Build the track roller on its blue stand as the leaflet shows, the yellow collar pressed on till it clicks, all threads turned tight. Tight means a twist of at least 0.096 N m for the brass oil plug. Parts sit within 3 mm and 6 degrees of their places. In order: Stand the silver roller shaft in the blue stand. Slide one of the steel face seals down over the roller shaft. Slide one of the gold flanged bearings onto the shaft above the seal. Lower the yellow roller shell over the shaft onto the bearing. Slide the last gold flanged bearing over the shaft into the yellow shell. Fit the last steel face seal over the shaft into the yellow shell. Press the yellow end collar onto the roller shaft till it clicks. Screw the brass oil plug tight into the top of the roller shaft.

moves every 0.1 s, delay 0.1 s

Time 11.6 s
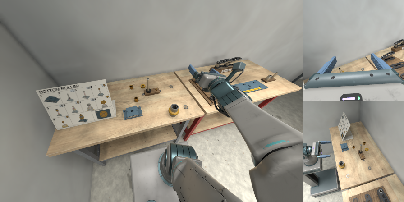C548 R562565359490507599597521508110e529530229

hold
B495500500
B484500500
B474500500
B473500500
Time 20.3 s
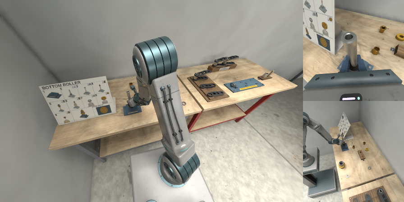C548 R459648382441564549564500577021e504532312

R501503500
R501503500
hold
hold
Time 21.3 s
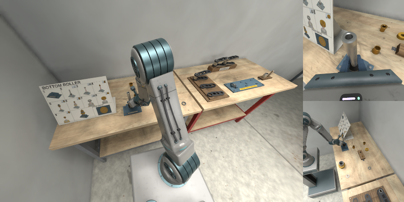C548 R459650382441564549564500577021e503534314

R500512500
R501508500
hold
hold
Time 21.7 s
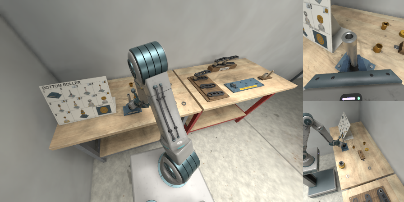C548 R459655382441564550564500577021e500537317

hold
R500501500499500499540
R500500500499500500540
R500499500500500500527
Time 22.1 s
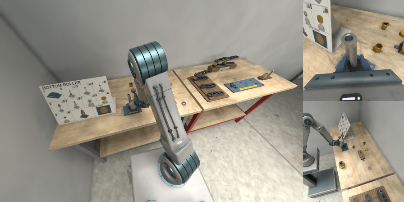C548 R459655382441564549564500577054e499537318

hold
hold
hold
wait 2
R501488500
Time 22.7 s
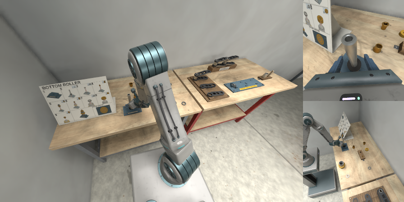C548 R459655382441564549564500577066e500537317

R501474500
R500459499
R500450500
R501446502
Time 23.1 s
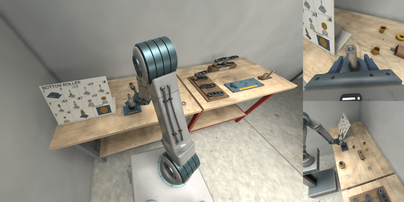C548 R459645382441564549564500577066e506531311

R504446505500501500500
R513453517500506500500
R522462530500511500500
R528469538500513501500
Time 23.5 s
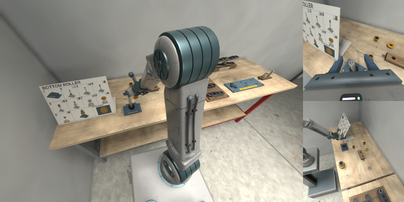C548 R462623385443564551567500574066e518524297

R531472540500514501500
R532473540500515500500
R532474540501515500500
R534477541501515500500
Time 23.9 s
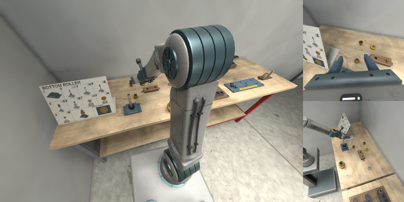C548 R475610402454564562580500559066e522523296

R536481542500516500500
R538488542500516501500
R540496540501516501503
R542507538501517500500
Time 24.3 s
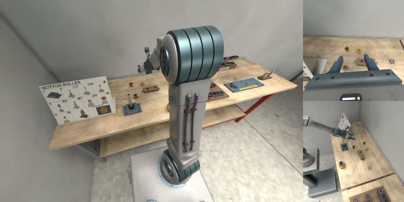C548 R490602419469564571592500540066e520525301

R542516536500517500500
R540525532500515500500
R538530527500513500500
R531528519500511500500
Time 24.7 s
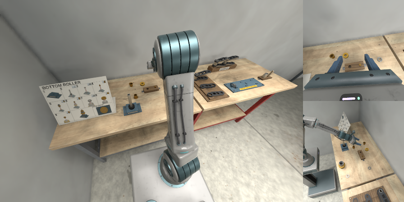C548 R508609434487564576599500517069e517530312

R521523513500508499500
R517521510501506499500e530508519
R518523511500506500500e542510521
R527529515500508501500e541516526
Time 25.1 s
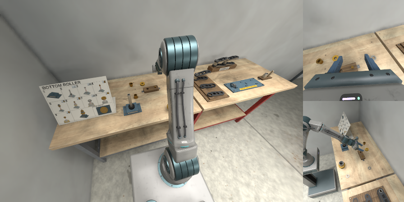C548 R519620441497563577600499504069e524534323

R529537517500510500500
R530540519501510500500
R531541519501510500500
R533542518501511500500
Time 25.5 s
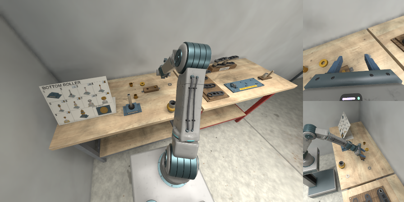C548 R531635448507563577600500491069e538543335

R531542517500511500500
R529539516500510500500
R526533514500508500500
R519524510500506500500
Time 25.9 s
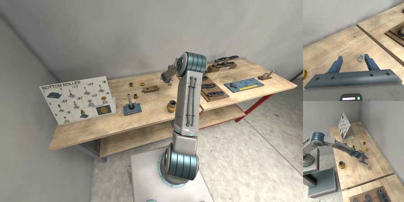C548 R544652456519563575597500475069e543557347

R511514506500504500500
R505507503
R503503501
hold
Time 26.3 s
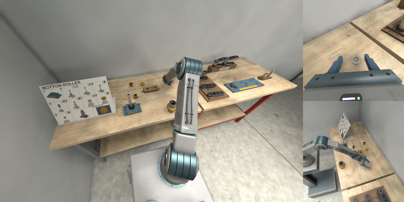C548 R550660459524563574595500469069e544563351

hold
hold
hold
hold
R502507504500500500495
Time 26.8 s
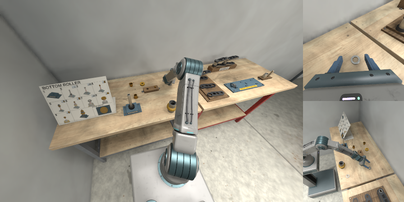C548 R550660459524563574595500469069e544564351

R505516508500500500490
R507522509
R506522508
R503520505
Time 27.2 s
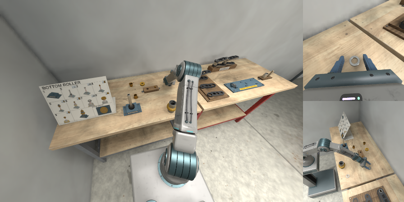C548 R552667462524563574595500469059e546569354

R501516503501500500500
R501509501
hold
hold
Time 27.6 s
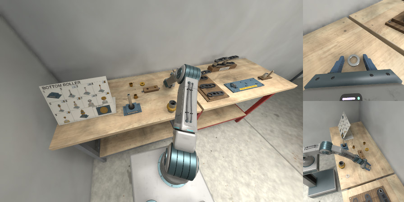C548 R553673463524562574595500469059e548575357

R499499500500500500493
hold
R500500500
hold
hold
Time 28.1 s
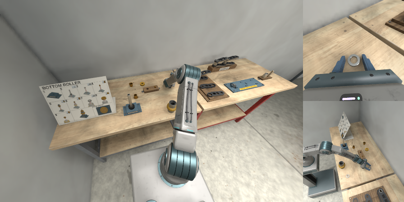C548 R553672463524562574595500469052e548575357

R500500500500500500460
R500500500500500500460
R500500500500500500490
R500500500500500500490
R500500500500500500490
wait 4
R495487496500499500500
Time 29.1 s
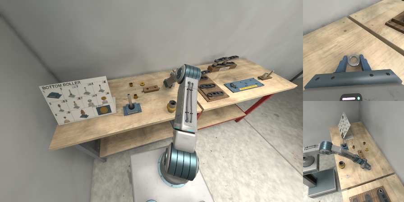C548 R553672463524562574595500469038e548575357

R489474490500497500500
R477469480500494500500
R467473472500491500500
R463474468500490500500
